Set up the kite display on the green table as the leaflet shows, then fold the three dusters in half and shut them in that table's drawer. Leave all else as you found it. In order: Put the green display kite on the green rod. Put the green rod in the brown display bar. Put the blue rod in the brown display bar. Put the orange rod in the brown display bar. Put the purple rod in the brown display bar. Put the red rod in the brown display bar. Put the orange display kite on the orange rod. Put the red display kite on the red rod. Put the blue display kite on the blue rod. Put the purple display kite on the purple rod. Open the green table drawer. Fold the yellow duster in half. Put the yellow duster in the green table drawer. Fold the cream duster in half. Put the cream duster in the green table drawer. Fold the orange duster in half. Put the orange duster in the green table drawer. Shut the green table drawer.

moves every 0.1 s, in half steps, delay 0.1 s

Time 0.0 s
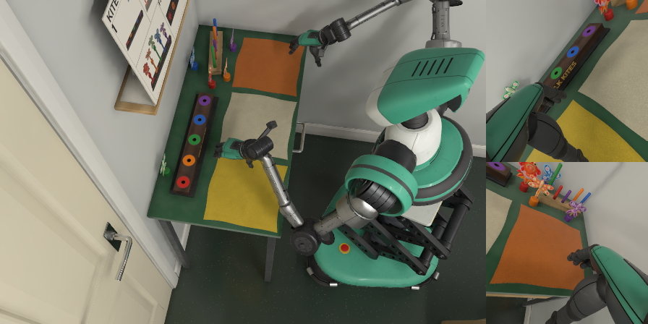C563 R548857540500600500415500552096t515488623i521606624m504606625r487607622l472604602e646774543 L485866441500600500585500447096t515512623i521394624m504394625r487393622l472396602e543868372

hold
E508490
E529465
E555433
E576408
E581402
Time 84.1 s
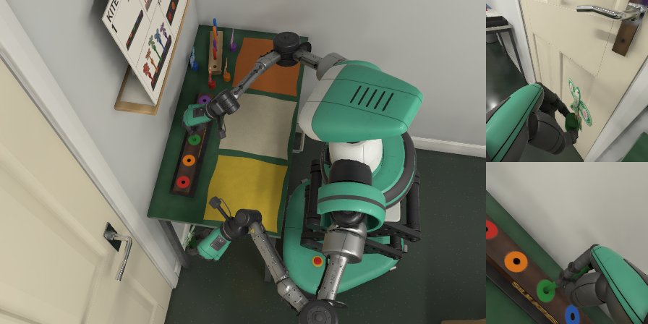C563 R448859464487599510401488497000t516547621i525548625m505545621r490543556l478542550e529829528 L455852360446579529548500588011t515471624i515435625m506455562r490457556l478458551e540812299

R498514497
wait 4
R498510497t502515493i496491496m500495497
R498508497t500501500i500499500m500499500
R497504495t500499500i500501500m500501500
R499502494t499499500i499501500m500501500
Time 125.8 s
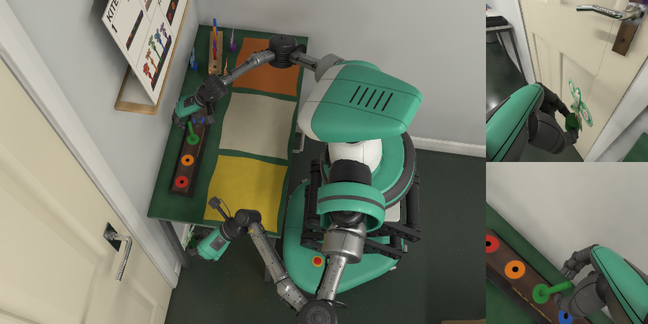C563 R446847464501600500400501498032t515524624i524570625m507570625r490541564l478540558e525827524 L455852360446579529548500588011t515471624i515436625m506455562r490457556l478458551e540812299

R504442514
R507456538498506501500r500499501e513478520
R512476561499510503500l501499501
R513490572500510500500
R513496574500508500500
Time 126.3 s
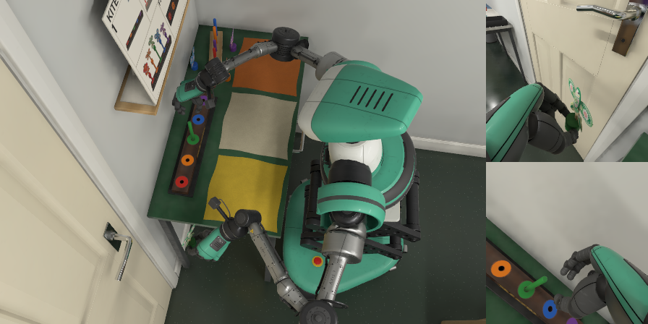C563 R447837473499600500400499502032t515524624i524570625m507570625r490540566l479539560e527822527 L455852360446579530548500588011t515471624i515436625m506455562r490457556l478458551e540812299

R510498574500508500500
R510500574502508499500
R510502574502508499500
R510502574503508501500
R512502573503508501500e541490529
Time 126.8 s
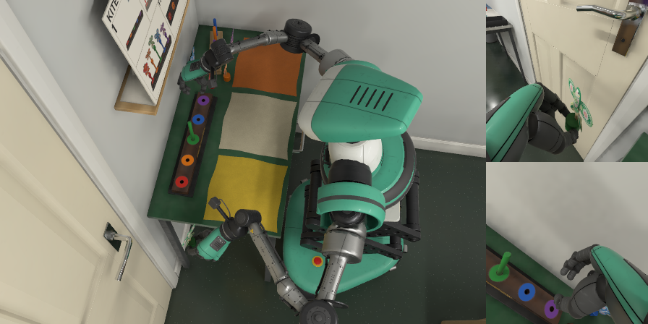C563 R450837492500600501400500510032t515524624i524570625m507570625r490540566l479539560e537822536 L455852360446579530548500588011t515471624i515436625m506455562r490457556l478458551e540812299

R512502573502508499500
R510502574502508499500
R511502575502508499500
R510502574503508501500
R510502574501508502500
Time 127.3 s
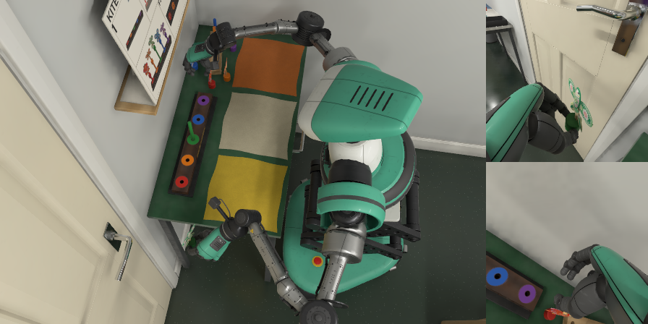C563 R453838512500600503401500517032t515524624i524570625m507570625r490540566l479539560e547820543 L455852360446579529548500588011t515471624i515436625m506455562r490457556l478458551e540812299

R512502573502508499500
R512502573502508499500
R510502574503508501500
R511502575503508501500
R510502574500508500500
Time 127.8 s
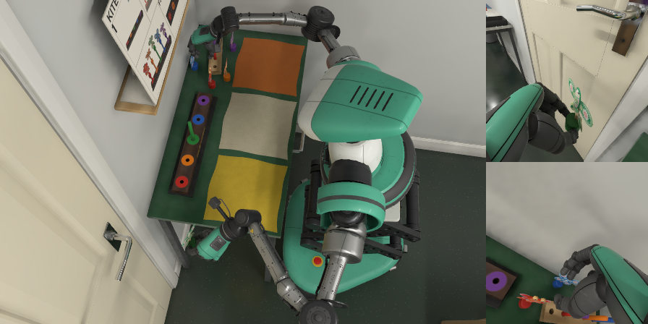C563 R456838532500600504403499524032t515524624i524570625m507570625r490540566l479539560e556818546 L455852360446579529548500588011t515471624i515436625m506455562r490457556l478458551e540812299

R512502573500508500500
R510502574503506501500
R510502574503508501500
R509502572503508501500e518488506
R512502573502508499500
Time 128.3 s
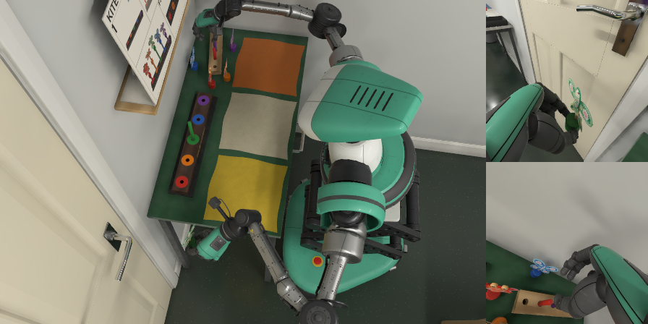C563 R458839552500600505405499531032t515524624i524570625m507570625r490540566l479539560e562817548 L455852360446579529548500588011t515471624i515436625m506455562r490457556l478458551e540812299

R512500573503508501500
R512502573503508501500
R509504572501506502500
R509510572500506500500
R507520569
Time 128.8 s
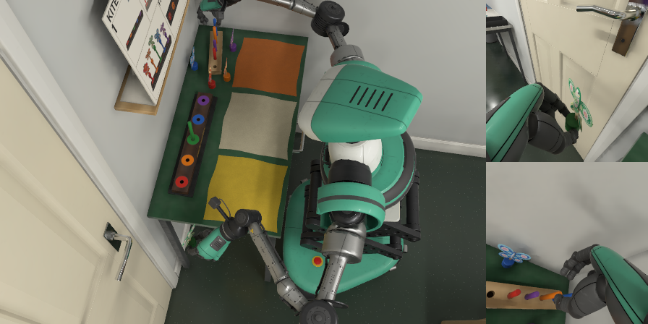C563 R461840571501600506407498537032t515524624i524570625m507570625r490540566l479539560e564815549 L455852360446579529548500588011t515471624i515436625m506455562r490457556l478458551e540812299

R507528564
R506526552
R504518537
R500508519
hold
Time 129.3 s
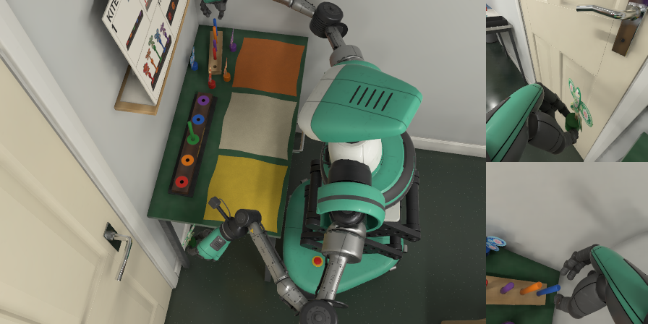C563 R463846585501600506408499538032t515524624i524570625m507570625r490540566l479539560e563816549 L455852360446579529548500588011t515471624i515436625m506455562r490457556l478458551e540812299

hold
R502498499
R503500501t500502500i500498500m500498500
R501504502t500504499i500499500m500498499l500501499
R500506500t500508499i500498500m500496499r500500497l500500498
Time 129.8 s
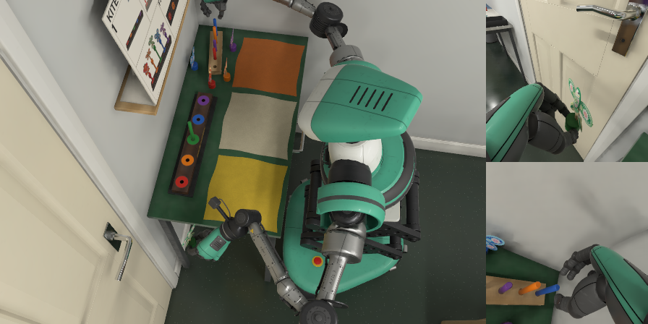C563 R463846585501600507408498538030t515524624i524569625m507569625r490540566l479539560e563816549 L455852360446579529548500588011t515471624i515436625m506455562r490457556l478458551e540812299

R500510500t500501500i500501500m500499500r500501500l500501500
R500510500t500503500i500499500m500498500r500501499l500500499
R501510502t500497501m500501501r500500501l500500501
R501510502m500501500
R501512502
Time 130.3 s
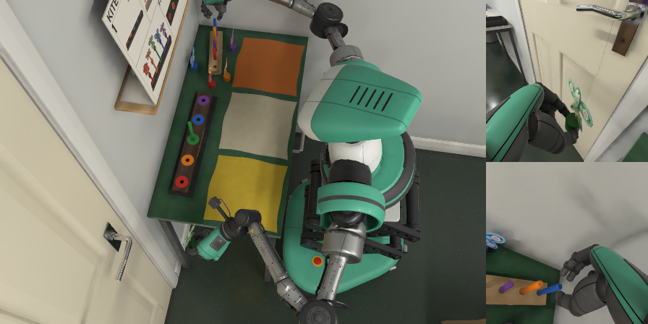C563 R462849586501600507408498538025t515528624i523568625m507567625r490540565l478539559e563817549 L455852360446579529548500588011t515471624i515436625m506455562r490457556l478458551e540812299

R501512502
R501510502
R501510502503500501500 Lt500487496i502512497
R501510502
R500512500500500500500
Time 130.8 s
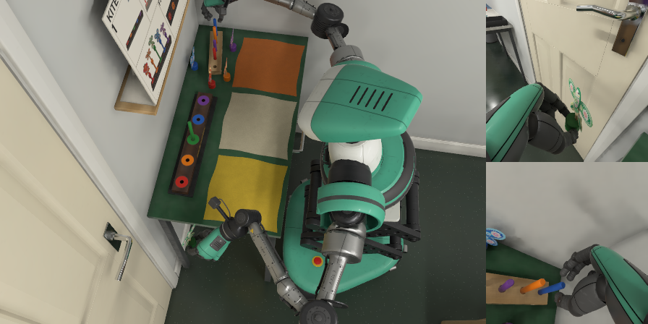C563 R463852586501600508408498538026t515526625i523568625m507568625r490540566l478539559e564817549 L455852360446579529548500588011t514471624i515435625m506455562r490457556l478458551e540812299

R500510500
R500510500
R501510502
R500512500
R500512500
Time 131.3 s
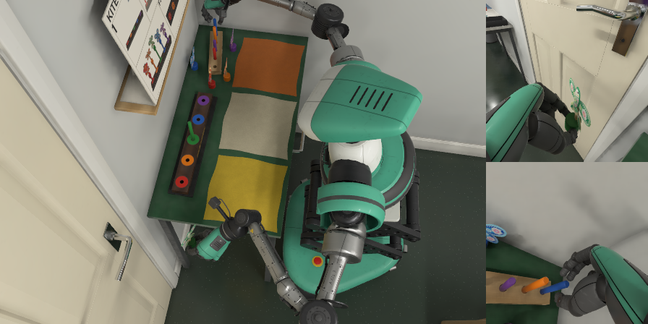C563 R462855586501600507408498538026t515526625i523568625m507568625r490540566l478539559e564818549 L455852360446579529548500588010t514470624i515435625m506455562r490457556l478458551e540812299

R500512500
R502510499
R502510499 Lt502489497i502513496
R500510500
R500512500
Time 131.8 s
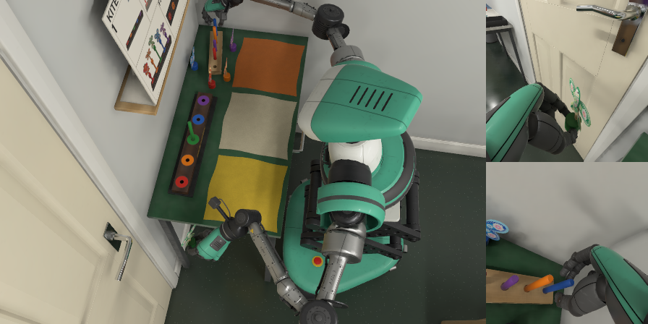C563 R463858586501600507408498538026t515526625i523568625m507568625r490540566l478539559e565819549 L455852360446579529548500588010t514470624i515435625m506455562r490457556l478458551e540812299

R500512500
R500510500
R500508500
R500508500
R500506500
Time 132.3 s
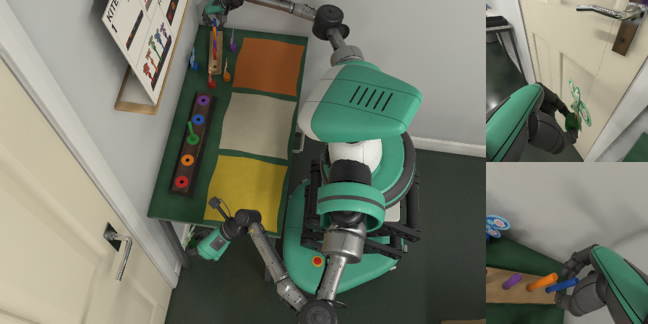C563 R462861586501600507408498538026t515526625i523568625m507568625r490540566l478539559e565819549 L455852360446579529548500588010t515471624i515435625m506455562r490457556l478458551e540812299

R502504499
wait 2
Rt500502499i500501500
Rt500506499i500496500m500495500
Rt500505500
hold
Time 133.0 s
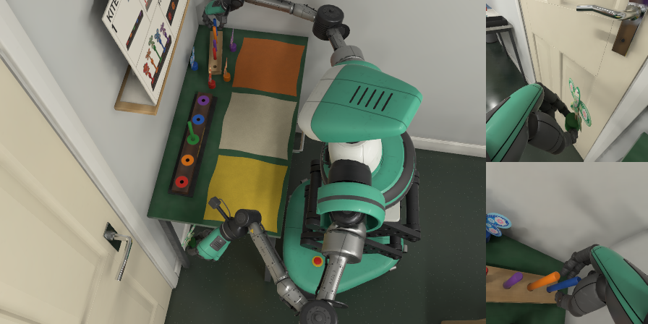C563 R463862586501600507408498538024t515529624i524567625m507567625r490540566l478539559e565819549 L455852360446579529548500588010t515471624i515435625m506455562r490457556l478458551e540812299

Rt500503500i500496500m500495500
Rt499504500i500496500m500495500
Ri500496500m500495500
Rt500504500i500496500m500495500
Rt500504500i500496500m500495500
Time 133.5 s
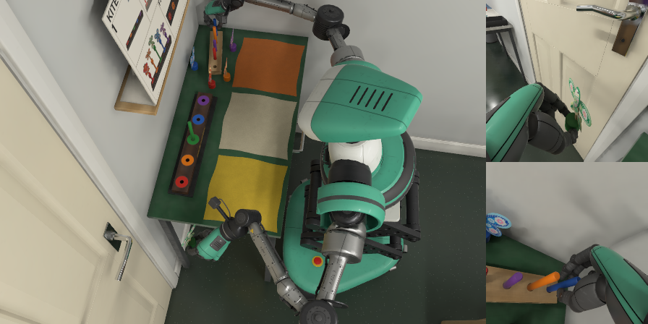C563 R463862586501600507408498538010t515535624i524560625m507559625r490540566l478539559e565819549 L455852360446579529548500588010t515471624i515435625m506455562r490457556l478458551e540812299

Rt500504500i500496500m500495500
Rt500501500i500499500m500499500
Rt501505498i499498499m499499499r500500499l501500499
Rt501508497i499498499m499498498r500500497l501500497
hold
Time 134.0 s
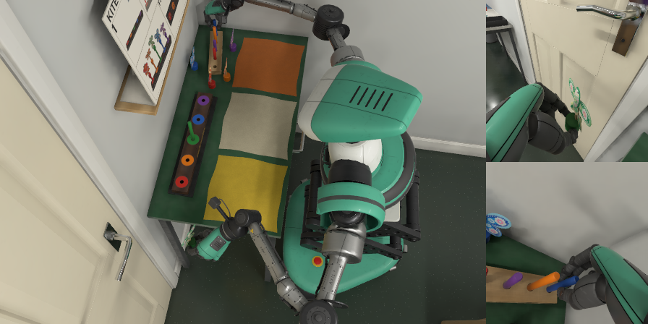C563 R463862586501600507408498538006t515536625i524558625m506555626r490540566l478539559e565819549 L455852360446579529548500588010t515471624i515435625m506455562r490457556l478458551e540812299

Ri499495499m500497499r500500497l501500497
Rt500504499m500498500r500500497l500500498
Rl500501498
Rm500499500r500501498
Ri500496499l500501499
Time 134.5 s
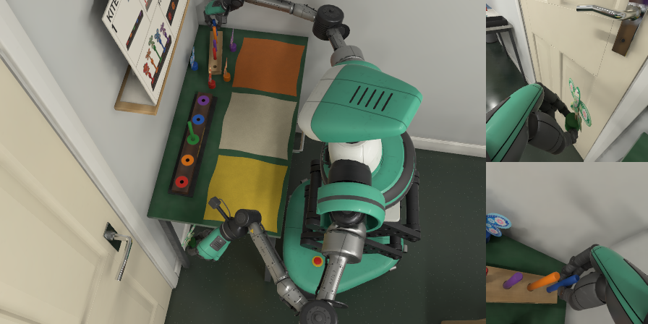C563 R463862586501600507408498538004t515537624i523558626m506553625r490540561l479539555e565819549 L455852360446579529548500588010t515471624i515435625m506455562r490457556l478458551e540812299

hold
hold
R501494502 Lt503488497
R501490502
R500484500
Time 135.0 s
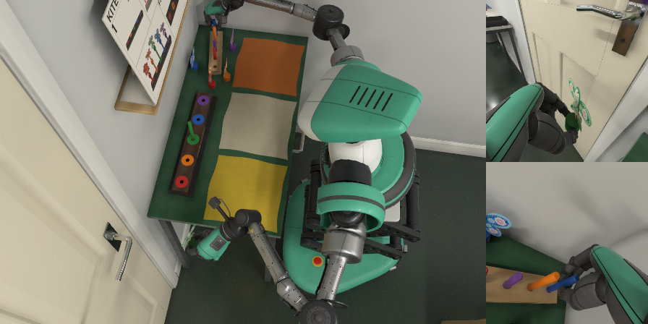C563 R463862586501600507408498538004t515537624i524557626m506554625r490541560l478540554e565819549 L455852360446579529548500588010t515471624i515435625m506455562r490457556l478458551e540812299

R500480500
R500476500
R500476500 Lt500488497
R502482499
R500488500
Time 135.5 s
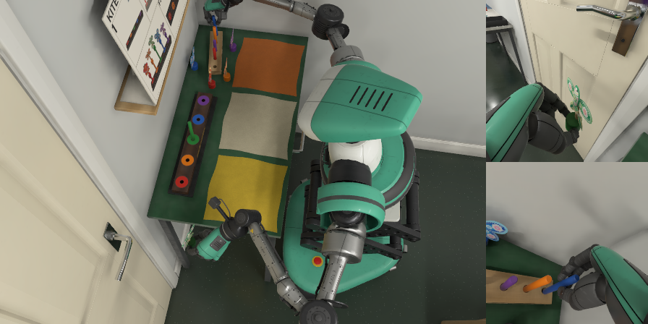C563 R463857586501600507408498538004t515537624i524557626m506554625r490541560l478540554e564819549 L455852360446579529548500588011t516471624i515435625m506455562r490457556l478458551e540812299

R500492500
hold
hold
hold
R500484500
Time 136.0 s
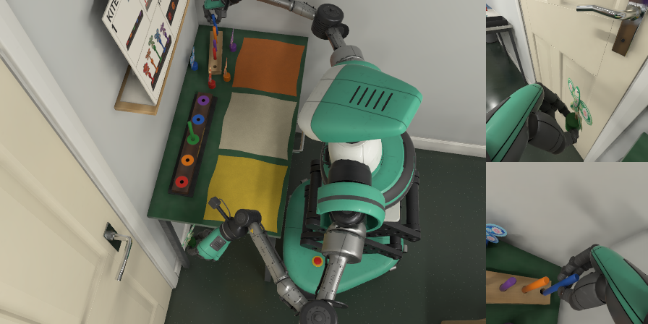C563 R462855586501600507408498538004t514537624i524557626m506554625r490541560l478540554e564818549 L455852360446579529548500588011t516471624i515435625m506455562r490457556l478458551e540812299

R500468500
R500448500
R502438499e490482499
R501430497
R500432496
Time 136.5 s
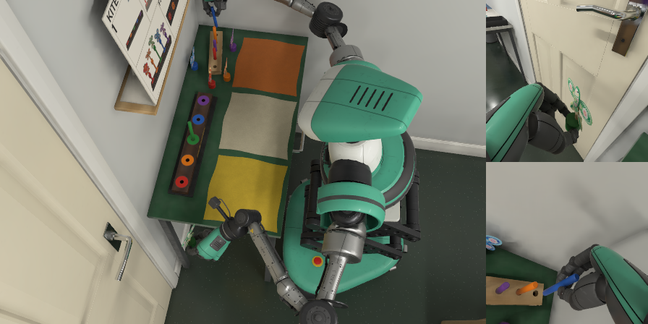C563 R463843586501600507408498538004t514537624i524557626m506554625r490541560l478540554e563816549 L455852360446579529548500588011t516471624i515435625m506455562r490457556l478458551e540812299

R497446480496498500500
R494458464493496500500
R491472447490494499500
R489480436491494501500
R491490433494494501500
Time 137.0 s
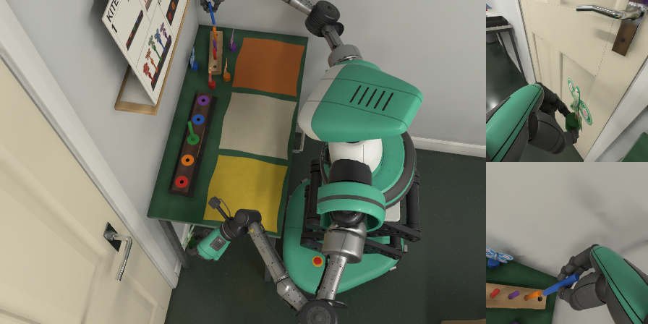C563 R461832577500600502406500535004t514537624i524557626m506554625r490541560l478540554e559814548 L455852360446579529548500588011t516471624i515435625m506455562r490457556l478458551e540812299

R493498431497494499500
R493500431499494498500t502506499i499495498r500501499
R490500431500494500500t502507499
R491500433500494500500t502508498i498494498m500498499l500500499
R493500431500494500500r500501498l500501499
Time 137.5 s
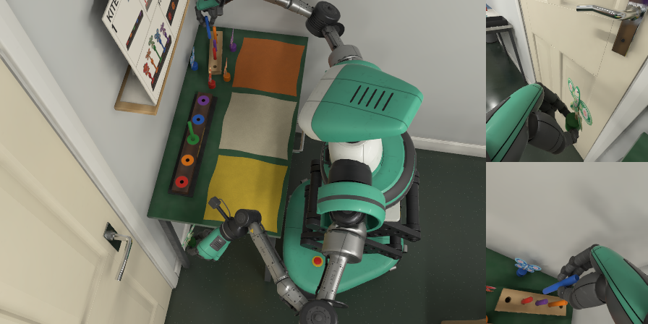C563 R459831559500600501405500530003t515538625i524557626m506554625r490541559l478540554e560815548 L455852360446579529548500588011t516471624i515435625m506455562r490457556l478458551e540812299

R492500430498492501500 Lt500488496
R492500430498492501500t502506498i499494498m500499500e492498498
R491500433499494498500t501505498i499495498
R491498433499494498500r500500501
R492500430500494500500l501499501
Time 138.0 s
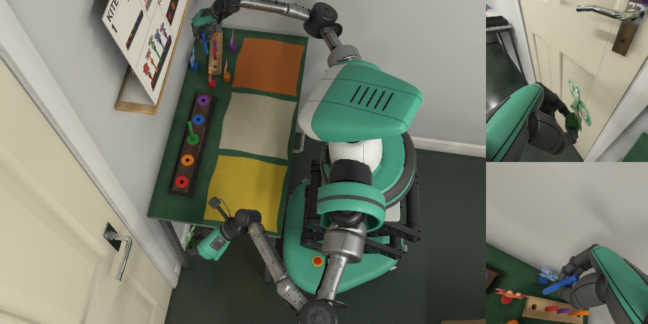C563 R456832540501600500403500524003t515538624i524558626m506553625r490542558l478541553e558815547 L455852360446579529548500588011t515471624i515435625m506455562r490457556l478458551e540812299

R492500430500494500500
R492500430500494500500
R491498433498492501500
R491500433500492500500
R493500431500494500500
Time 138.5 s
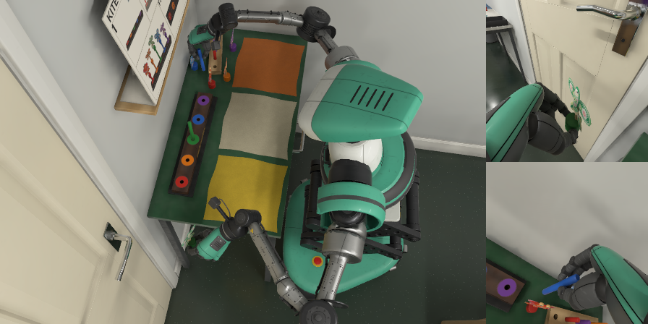C563 R454832524500600500402500519003t515537624i524558626m506553625r490542559l479540554e552817545 L455852360446579529548500588011t515471624i515435625m506455562r490457556l478458551e540812299

R493504431500494500500
R492512434500494500500e474502488
R492520434500494500500
R493526436500494500500
R493530439
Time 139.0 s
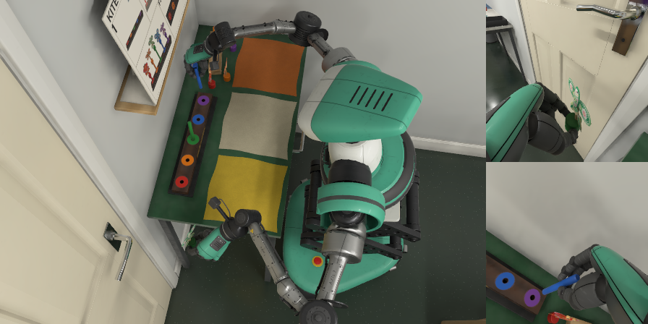C563 R452835504500600501401500513003t515537624i524558626m506553625r490542559l479540554e544819541 L455852360446579529548500588011t515471624i515435625m506455562r490457556l478458551e540812299

R493530439498494501500
R493528439498494501500
R494532440500496500500
R495544454500496500500
R496554470500498500500
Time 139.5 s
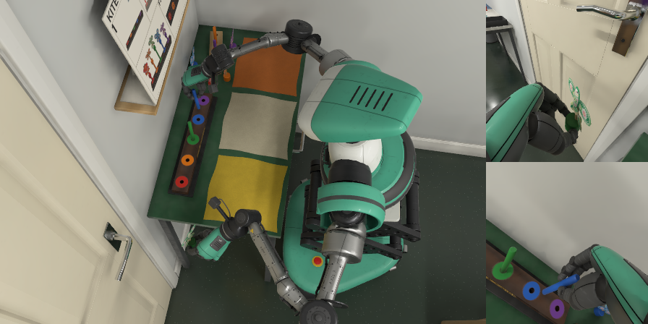C563 R450843488500600500400500509003t515537624i524558626m506553625r490542559l479540554e538823537 L455852360446579529548500588011t515471624i515435625m506455562r490457556l478458551e540812299

R498550482
R498536489
R500520496
hold
hold
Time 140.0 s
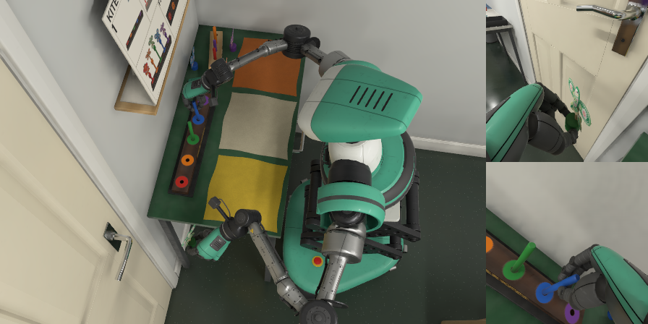C563 R450853484500600500400500508003t515537624i524558626m506553625r490542559l479540554e537828535 L455852360446579529548500588011t515471624i515435625m506455562r490457556l478458551e540812299

hold
R501500502501500502500
R501502502502500503500
R501504502503500505500
R501504502503500505500
R502506503503500505500
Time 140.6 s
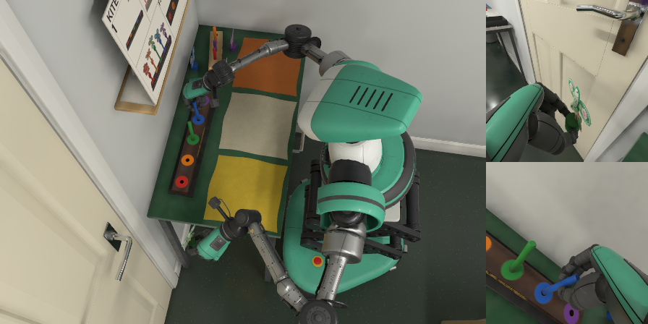C563 R450854485497600502400497508003t515537624i524558626m506553625r490542559l479540554e538828536 L455852360446579529548500588011t515471624i515435625m506455562r490457556l478458551e540812299

R502506503504500507500
R501504502503500505500
R501502502502500503500
hold
hold
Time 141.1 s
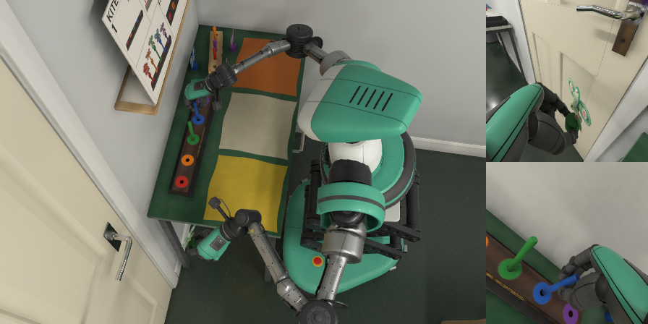C563 R450855486493600504401493508003t515537624i524558626m506553625r490542559l479540554e540829536 L455852360446579529548500588011t515471624i515435625m506455562r490457556l478458551e540812299

hold
R500502500
R500504500
R500506500
R500506500e501496502
R500508500e501496502
R500508500
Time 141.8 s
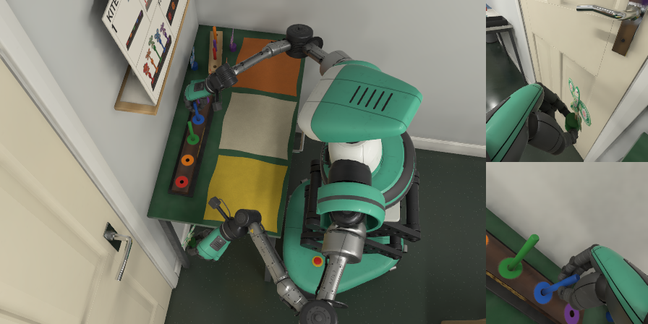C563 R450857486493600504401493508003t515537624i524558626m506553625r490542559l479540554e540829537 L455852360446579529548500588011t515471624i515435625m506455562r490457556l478458551e540812299

R500508500
R500506500
R500506500
R500508500
R501508502
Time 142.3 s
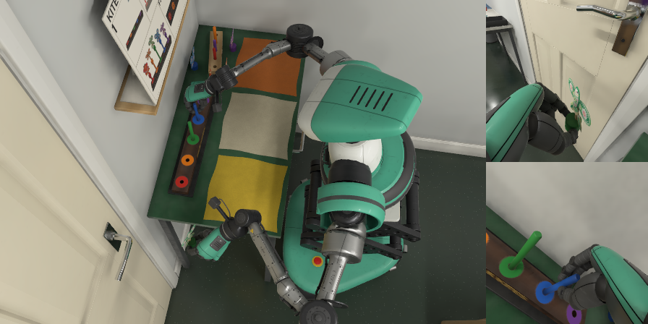C563 R449859486493600504401493508003t515537624i524558626m506553625r490542559l479540554e540829537 L455852360446579529548500588011t515471624i515435625m506455562r490457556l478458551e540812299

R501508502
R502506499501500502500
R502506499
R500506500
R500508500
